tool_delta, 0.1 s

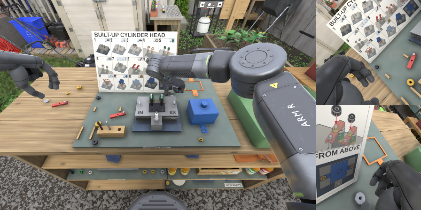R 80 454 502, 0 100 0, 87 0 50, 19, tips 17 23 107, 17 71 107, 6 43 74, -10 40 66, -22 39 59. L -332 252 296, 0 100 0, -26 0 -97, 28, tips 15 -25 124, 24 -69 125, 7 -68 125, -10 -40 66, -21 -39 59. Base. Head 0 45. Camera 495, 0 73 68, 100 0 0

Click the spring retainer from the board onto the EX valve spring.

R500499505500500500501t500501500i499500500m500500500r500500500l500500499 L500500500500500500501t500500500i500500500m500500500r500500500l500500500
